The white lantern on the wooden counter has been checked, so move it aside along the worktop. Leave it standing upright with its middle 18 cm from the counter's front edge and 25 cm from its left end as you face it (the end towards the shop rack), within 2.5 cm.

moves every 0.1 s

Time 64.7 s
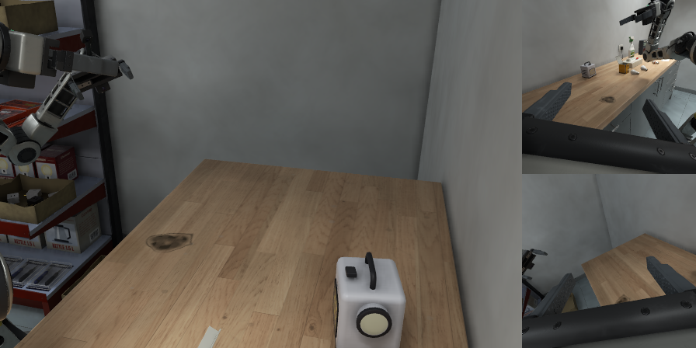C523 R439536434560529575578500438110e419585364 L413567532546507412415530457110e340615565

hold
R504502498
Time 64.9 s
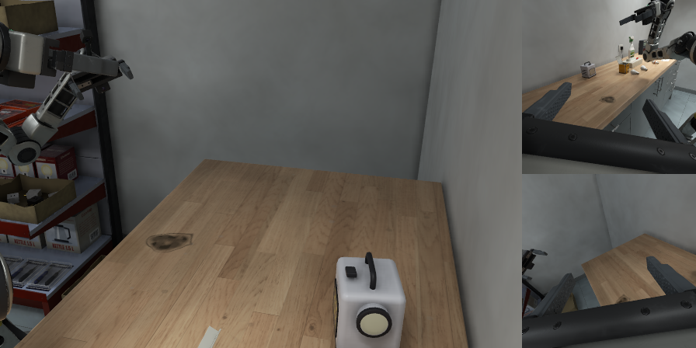C523 R439536434560529575578500438110e419585364 L413567532546507412415530457110e340615565

R511505496
R521509492499502502500
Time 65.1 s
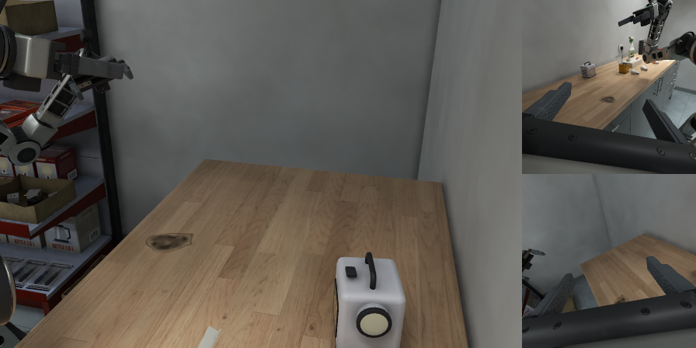C523 R442537433560529575578500437110e419587364 L413567532546507412415530457110e340615565

R531513488499505503500
R538516484498508505500
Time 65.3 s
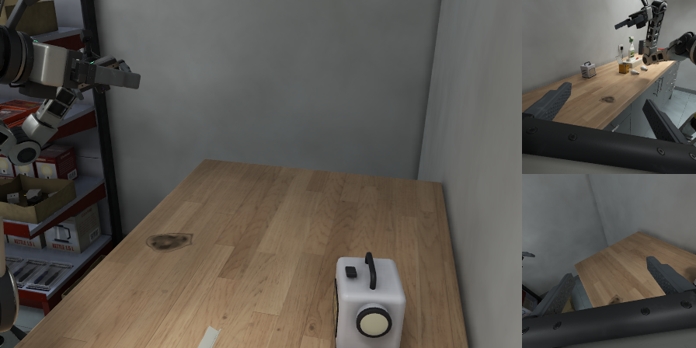C523 R449540430562531572575502434110e419590366 L413567532546507412415530457110e340615565

R543518482497511507500
R545519480496514509500
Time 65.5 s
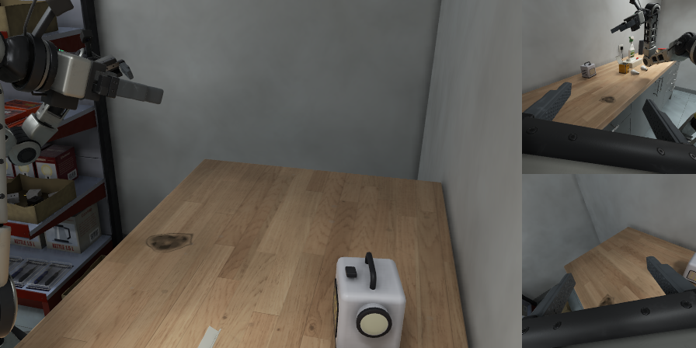C523 R459544426566537566569504428110e418592366 L413567532546507412415530457110e340615565

R546520479496515510500
R545520479495515510500
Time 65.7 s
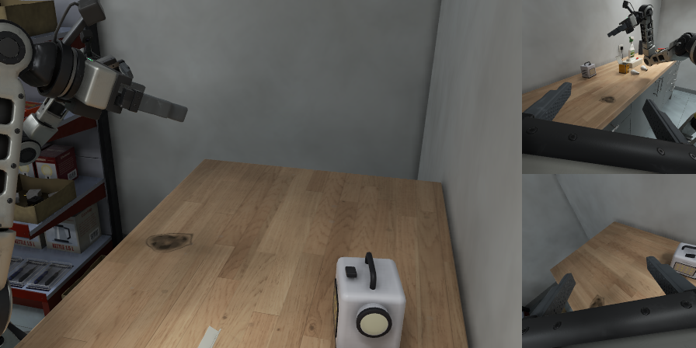C523 R468549421569544557561507421110e417591364 L413567532547507412415530457110e340615565

R545519479495515509500
R545519479496515509500
